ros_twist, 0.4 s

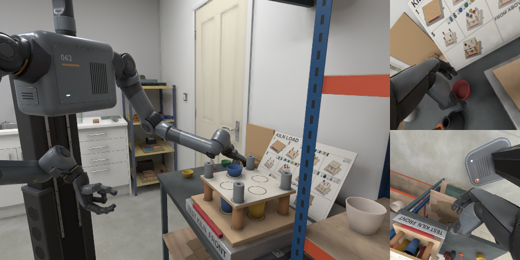R 237 -43 111, 86 47 -21, -18 -12 -98, 38, tips 17 20 123, 26 74 125, 6 74 125, -13 40 66. L 542 456 58, 1 0 -100, -50 -87 0, 70, tips 17 -3 123, 27 -90 125, 6 -90 125, -13 -40 67. Base. Camera 783 -541 498, -42 88 -21, 90 43 0

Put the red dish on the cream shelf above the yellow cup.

right_twist: {linear: {x: 0.000, y: 0.000, z: 0.000}, angular: {x: 0.00, y: 0.00, z: 0.00}}
right_gripper: {position: 0.038}
right_thumb: {thumb_x: 0.000, thumb_y: 0.000, thumb_z: 0.000}
right_index: {index_x: 0.000, index_y: 0.000, index_z: 0.000}
right_middle: {middle_x: 0.000, middle_y: 0.000, middle_z: 0.000}
right_ring: {ring_x: 0.000, ring_y: 0.000, ring_z: 0.000}
left_twist: {linear: {x: 0.001, y: 0.001, z: -0.026}, angular: {x: 0.00, y: 0.00, z: 0.00}}
left_gripper: {position: 0.070}
left_thumb: {thumb_x: 0.000, thumb_y: 0.000, thumb_z: 0.000}
left_index: {index_x: 0.000, index_y: 0.000, index_z: 0.000}
left_middle: {middle_x: 0.000, middle_y: 0.000, middle_z: 0.000}
left_ring: {ring_x: 0.000, ring_y: 0.000, ring_z: 0.000}
cmd_vel: {linear: {x: 0.000, y: 0.000}, angular: {z: 0.000}}
